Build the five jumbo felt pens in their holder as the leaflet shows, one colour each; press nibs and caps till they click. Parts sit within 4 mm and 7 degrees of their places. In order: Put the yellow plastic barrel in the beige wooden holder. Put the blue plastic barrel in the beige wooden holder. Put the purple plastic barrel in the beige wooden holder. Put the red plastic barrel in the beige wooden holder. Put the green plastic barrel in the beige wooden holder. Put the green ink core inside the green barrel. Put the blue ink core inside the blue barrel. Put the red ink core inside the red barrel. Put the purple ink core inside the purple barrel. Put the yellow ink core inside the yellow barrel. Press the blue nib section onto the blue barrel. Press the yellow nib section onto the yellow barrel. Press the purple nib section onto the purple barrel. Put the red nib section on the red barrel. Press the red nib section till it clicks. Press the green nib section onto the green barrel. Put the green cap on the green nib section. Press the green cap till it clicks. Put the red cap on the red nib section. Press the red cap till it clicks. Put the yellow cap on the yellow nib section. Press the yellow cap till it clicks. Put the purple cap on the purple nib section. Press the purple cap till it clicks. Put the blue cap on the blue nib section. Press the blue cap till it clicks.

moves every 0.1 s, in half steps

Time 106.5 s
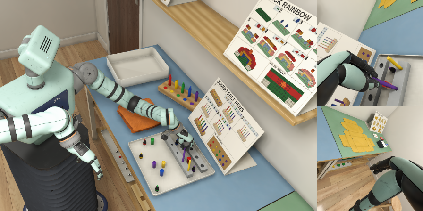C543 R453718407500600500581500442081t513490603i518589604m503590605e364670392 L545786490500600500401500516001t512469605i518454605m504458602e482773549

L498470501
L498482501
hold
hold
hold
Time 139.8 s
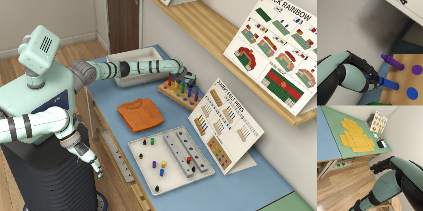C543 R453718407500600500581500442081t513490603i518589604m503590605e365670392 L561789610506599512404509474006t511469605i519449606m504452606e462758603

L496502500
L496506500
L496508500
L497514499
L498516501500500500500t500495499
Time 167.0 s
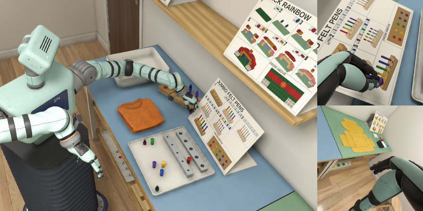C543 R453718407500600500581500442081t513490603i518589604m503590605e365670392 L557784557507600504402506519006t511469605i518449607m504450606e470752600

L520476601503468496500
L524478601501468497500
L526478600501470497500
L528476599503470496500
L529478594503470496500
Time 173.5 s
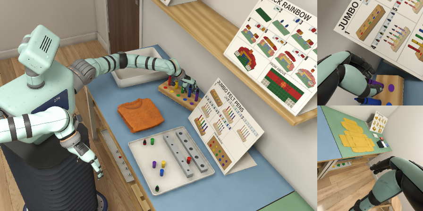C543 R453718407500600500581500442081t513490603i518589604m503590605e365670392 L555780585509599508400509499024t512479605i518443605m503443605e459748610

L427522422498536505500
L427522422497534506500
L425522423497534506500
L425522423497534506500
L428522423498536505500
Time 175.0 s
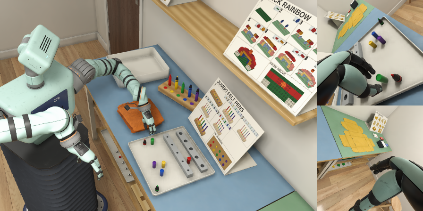C543 R453718407500600500581500442081t513490603i518589604m503590605e365670392 L502798527501600501438500579024t512479605i518443605m503443605e452758609

L474524473
L482520485
L490508494
hold
hold
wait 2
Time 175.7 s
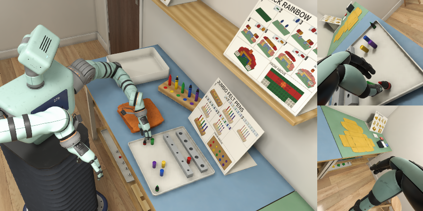C543 R453718407500600500581500442081t513490603i518589604m503590605e365670392 L497804522500600500442500581024t512479605i518443605m503443605e451763607

hold
L498498501
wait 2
L501508502
L502520503
L501526502
L501530502e488524491
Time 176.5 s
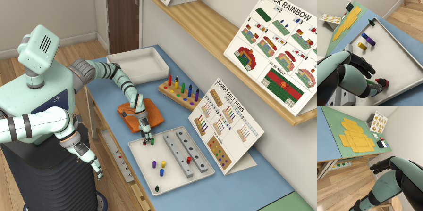C543 R453718407500600500581500442081t513490603i518589604m503590605e365670392 L497808522500600500442500581024t512479605i518443605m503443605e449765606

L498528501e488522491
L497522499e492516493
L497510499e495508496
Le499502498
hold
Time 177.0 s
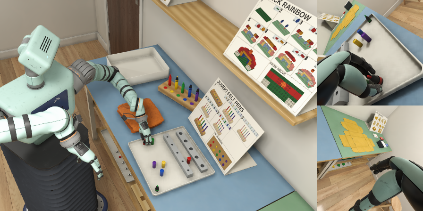C543 R453718407500600500581500442081t513490603i518589604m503590605e365670392 L497813522500600500442500581024t512479605i518443605m503443605e447768605

hold
Lt501494500i500504500m500505500
Lt500494501i501504501m500504501
Lt500494501m500504501
Lt500493500i501504500m500505500
Lt501493499i500504500m500506499
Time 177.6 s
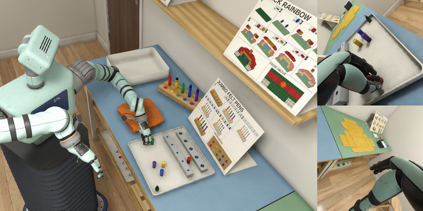C543 R453718407500600500581500442081t513490603i518589604m503590605e365670392 L497813522500600500442500581013t513472605i519447606m503448606e447768605

Li500504500m500506498
Lt501494499i499504500m500506498
Lt501490497i499505499m500507497
Lt500488497i499506499
Lm501507497
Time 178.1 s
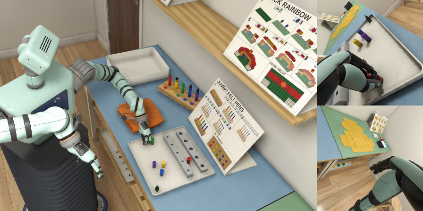C543 R453718407500600500581500442081t513490603i518589604m503590605e365670392 L497813522500600500442500581007t514470605i518448607m503453605e447768605

Lt499487496m501507497
Lt498488496m501508496
L498496501
L498480501
L498464501
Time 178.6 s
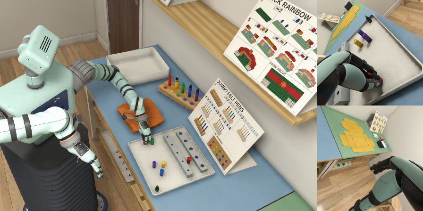C543 R453718407500600500581500442081t513490603i518589604m503590605e365670392 L497812522500600500442500581003t512468605i518447607m504458603e448767605

L497458499t499498499m500502499
L497462499t499498498m500501500
L497474499m500499500
L498490501t499496498m500498501
Lt500493498
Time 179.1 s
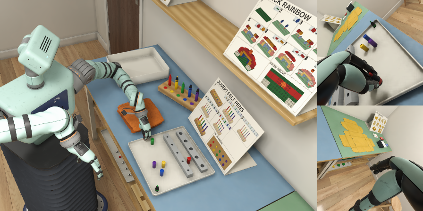C543 R453718407500600500581500442081t513490603i518589604m503590605e365670392 L497804522500600500442500581003t510469604i518448607m504459602e451763607

Lt501491498
L498494501
L499480503
L500466509t501498500e506484506
L505460525498492501500
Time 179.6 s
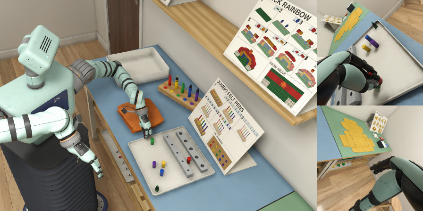C543 R453718407500600500581500442081t513490603i518589604m503590605e365670392 L498801523500600500442500581003t510468604i518447607m504458603e451761608

L511458544497484499500t502497500
L517454564497478499500t503494499
L521450580496476500500t503492498
L523452588496474500500t504490497e448470531
L523460588497472499500e448482522
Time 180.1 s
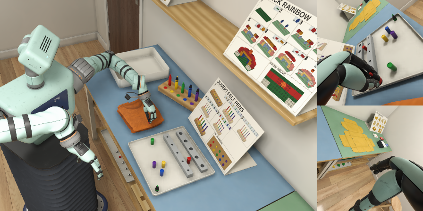C543 R453718407500600500581500442081t513490603i518589604m503590605e365670392 L503788542500600496426503568003t512468605i518447607m504458603e441751617

L522468581497470499500e454488516
L521474580496466500500t501499499
L523476583496466500500
L525474591497466499500
L523476590497466499500t501495498
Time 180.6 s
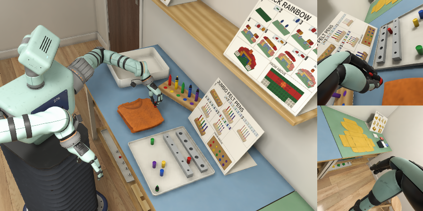C543 R453718407500600500581500442081t513490603i518589604m503590605e365670392 L509782562502600492411505545004t512470605i518448607m504458603e429747621

L522480589496466500500t502493498
L523482590496466500500t502490498e478504501
L525482594496466497500
L528484596496468497500
L527488597497468499500
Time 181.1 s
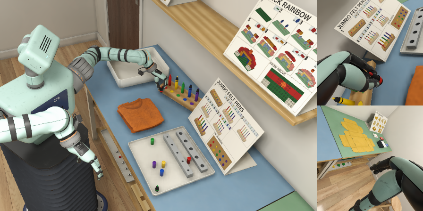C543 R453718407500600500581500442081t513490603i518589604m503590605e365670392 L518776591506599488401507512003t512468605i518447607m504458603e423747621

L524490592496466500500
L522490586496466500500
L524492589497468499500
L526494596497468499500
L524498597497468499500e521502497
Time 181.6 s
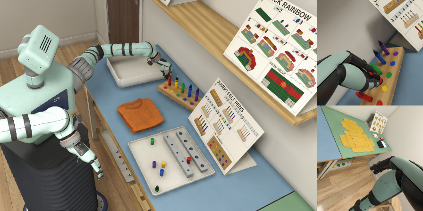C543 R453718407500600500581500442081t513490603i518589604m503590605e365670392 L525775616509598485402506481003t512467605i518447607m504458603e426744622

L525500594497466499500e525506495
L521504580497468499500
L516508562497472499500
L510514543
L505520525502494499500
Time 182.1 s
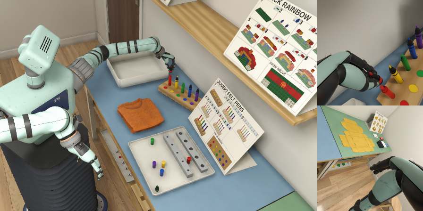C543 R453718407500600500581500442081t513490603i518589604m503590605e365670392 L531776635513598484410505458003t512467605i518447607m504458603e432745621

L500516512
hold
hold
hold
hold
L496508497502500499500
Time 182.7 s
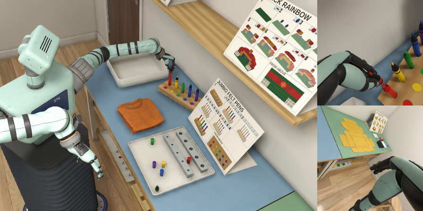C543 R453718407500600500581500442081t513490603i518589604m503590605e365670392 L532779637513598485410505456003t512467605i518447607m504458603e433746620

L495520498
L493524499
L493524499501500497500
L496516500
L498506501500500500500
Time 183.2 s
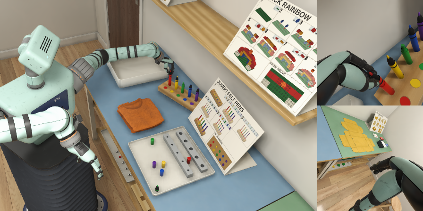C543 R453718407500600500581500442081t513490603i518589604m503590605e365670392 L531786637515598486410507456003t512467605i518447607m504458603e431750619

L502502503495500507500
L505500504489500513500
L507500508481500520500
L505498509479500521500t500499499
L499498503492500507500
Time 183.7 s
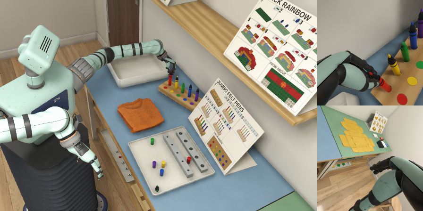C543 R453718407500600500581500442081t513490603i518589604m503590605e365670392 L532787639501596473411489457003t512468605i518447607m504458603e440746619

L493500495509500491500
L489500492519500480500t501495498
L488500491522500478500t502493498
L492500493513500486500t502490497
hold
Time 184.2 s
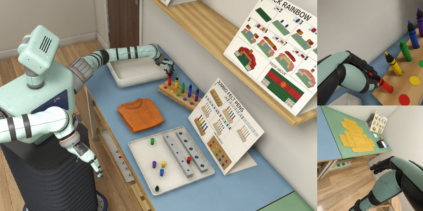C543 R453718407500600500581500442081t513490603i518589604m503590605e365670392 L531788637514598486410506457003t512469604i518448607m504458603e432751619

hold
hold
hold
Lt500499500i499506498
Li500503499
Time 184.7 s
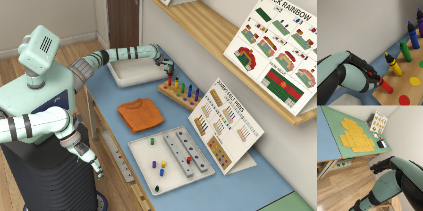C543 R453718407500600500581500442081t513490603i518589604m503590605e365670392 L531789637514598486410506457003t512468604i518447607m504458603e432751619

Lt500500499i500499500
Lt500500499i500498500m500498500
Lt500501500i500498500m500497500
Lt500502500i500498500m500497500
Lt500505500i500496499m500494500
